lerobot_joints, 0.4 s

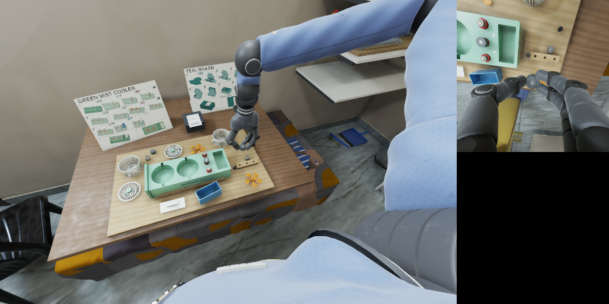R joints 110 47 -116 127 -73 4 -107, 602 -242 1024, 0 0 -100, 8 -100 0, 17, tips 0 -23 176, 15 14 178, -15 18 178. Torso joints 776. Base. Head -18 50. Camera 132 -30 1588, 61 -19 -77, -30 -95 0
{"j1.pos": 110.2, "j2.pos": 47.1, "j3.pos": -116.0, "j4.pos": 127.5, "j5.pos": -73.4, "j6.pos": 3.8, "j7.pos": -106.6, "grip.pos": 11, "thumb_x.pos": 0.0, "thumb_y.pos": -23.1, "thumb_z.pos": 175.8, "index_x.pos": 15.2, "index_y.pos": 14.2, "index_z.pos": 177.8, "middle_x.pos": -15.2, "middle_y.pos": 18.2, "middle_z.pos": 177.7, "t1.pos": 776.3, "forward.pos": 0.0, "left.pos": 0.0, "turn_left.pos": 0.0, "pan.pos": -17.6, "tilt.pos": 49.7}

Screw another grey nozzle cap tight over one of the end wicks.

{"j1.pos": 110.2, "j2.pos": 47.7, "j3.pos": -116.2, "j4.pos": 127.6, "j5.pos": -73.2, "j6.pos": 3.6, "j7.pos": -107.1, "grip.pos": 1, "thumb_x.pos": 0.0, "thumb_y.pos": -16.7, "thumb_z.pos": 173.5, "index_x.pos": 15.2, "index_y.pos": 11.5, "index_z.pos": 176.7, "middle_x.pos": -15.2, "middle_y.pos": 10.9, "middle_z.pos": 175.3, "t1.pos": 776.3, "forward.pos": -4.9, "left.pos": 67.4, "turn_left.pos": 8.8, "pan.pos": -17.7, "tilt.pos": 49.7}
